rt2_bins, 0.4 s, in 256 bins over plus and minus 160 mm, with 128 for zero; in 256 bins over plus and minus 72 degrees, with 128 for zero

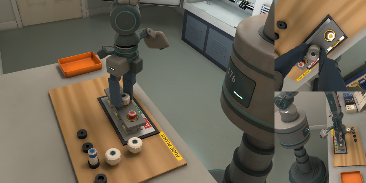R 478 -57 79, 0 0 -100, -74 -68 0, 37. Camera 569 567 566, -15 -79 -60, -98 19 0

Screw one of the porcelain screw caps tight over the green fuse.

0 124 136 128 128 128 66 183
